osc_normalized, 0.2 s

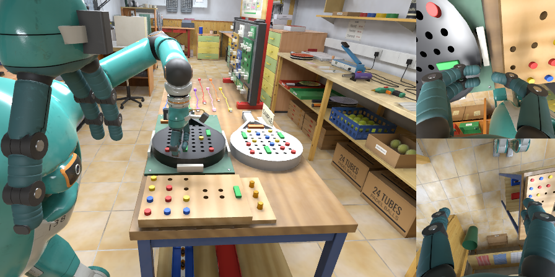R 353 -262 310, 0 0 -100, 0 100 0, 126, tips 0 -75 146, 12 74 147, -12 74 147. L 387 192 66, 0 1 -100, -10 -99 -1, 17, tips 0 18 129, 12 -16 130, -12 -16 130. Base. Camera 485 -477 445, -2 90 -44, 100 4 4

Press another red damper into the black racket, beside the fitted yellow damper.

[0.000, 0.000, 0.000, 0.000, 0.000, 0.000, -1.00, 0.000, 0.000, 0.000, 0.000, 0.000, 0.000, 0.000, 0.000, 0.000, -0.018, -0.233, -0.005, 0.011, -0.001, -0.221, 0.71, 0.000, 0.000, 0.000, 0.000, 0.000, 0.000, 0.000, 0.000, 0.000, 0.000, 0.000, 0.000]
